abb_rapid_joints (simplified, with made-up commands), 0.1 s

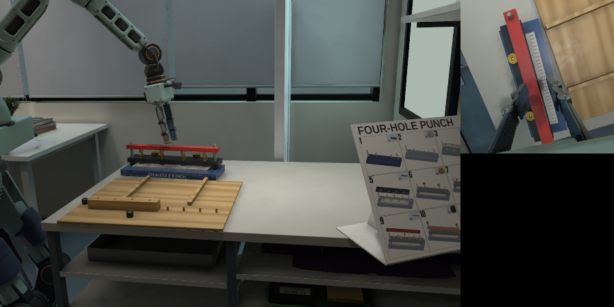R joints -15 35 0 100 -10 36 42, 572 112 142, 18 -6 -98, -33 -95 0, 41. Torso joints 391. Base. Camera 684 -1317 439, 6 97 -25, 100 -7 -2
MoveAbsJ [-14.6,35.3,0.0,99.7,-10.2,36.1,41.6], v10, fine, tool0;
g_MoveTo 40.7;
Set_torso [391.3];
Set_base [0.0,0.0,0.0];

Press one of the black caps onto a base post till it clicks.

MoveAbsJ [-7.5,33.3,1.7,100.0,-7.2,40.2,35.3], v300, fine, tool0;
Set_base [-0.1,0.0,0.0];
